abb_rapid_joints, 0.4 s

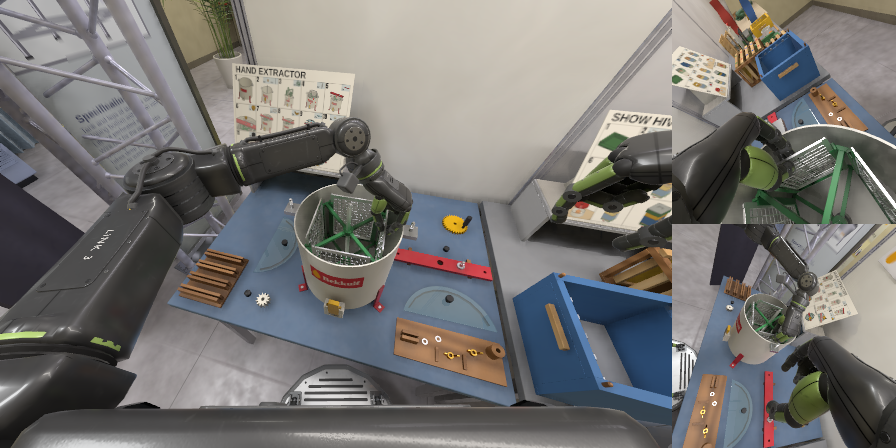R joints 97 94 -49 126 127 -90 -5, 264 -307 1191, 0 0 -100, 65 76 0, 30, tips 15 16 124, 15 78 125, 6 44 74, -10 40 66, -21 39 59. L joints 86 8 -85 79 110 -66 -35, 423 -120 993, -8 3 -100, 22 98 1, 0, tips 15 -38 123, 23 -52 125, 9 -51 126, -10 -43 56, -22 -42 51. Torso joints 432. Base. Camera 99 -3 1396, 64 0 -77, 0 -100 0
T_ROB_R: MoveAbsJ [96.6,94.5,-48.6,126.5,126.8,-90.3,-5.2], vmax, fine, tool0;
T_ROB_R: g_MoveTo 29.5;
T_ROB_R: Set_thumb [15.2,16.2,124.3];
T_ROB_R: Set_index [15.5,77.6,125.4];
T_ROB_R: Set_middle [6.0,43.8,73.9];
T_ROB_R: Set_ring [-10.0,39.9,65.7];
T_ROB_R: Set_little [-21.1,38.9,59.5];
T_ROB_L: MoveAbsJ [86.0,8.2,-84.7,78.7,109.5,-65.6,-35.3], vmax, fine, tool0;
T_ROB_L: g_MoveTo 0.0;
T_ROB_L: Set_thumb [14.7,-38.3,123.4];
T_ROB_L: Set_index [23.0,-52.0,124.9];
T_ROB_L: Set_middle [8.6,-51.1,125.7];
T_ROB_L: Set_ring [-10.0,-43.0,55.6];
T_ROB_L: Set_little [-22.0,-41.9,51.1];
Set_torso [432.0];
Set_base [0.0,0.0,0.0];

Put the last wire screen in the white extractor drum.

T_ROB_R: g_MoveTo 29.9;
T_ROB_R: Set_thumb [15.2,15.5,124.3];
T_ROB_R: Set_index [15.5,78.1,125.3];
T_ROB_R: Set_middle [6.0,43.9,73.6];
T_ROB_R: Set_little [-21.5,38.8,59.3];
T_ROB_L: MoveAbsJ [85.0,8.3,-85.2,78.9,108.5,-64.7,-35.7], vmax, fine, tool0;
T_ROB_L: Set_thumb [16.5,-56.7,115.9];
T_ROB_L: Set_index [21.6,-45.6,122.4];
T_ROB_L: Set_middle [5.3,-39.8,119.4];
T_ROB_L: Set_ring [-10.3,-42.4,55.7];
T_ROB_L: Set_little [-21.4,-41.5,51.0];
Set_base [0.1,0.0,0.0];
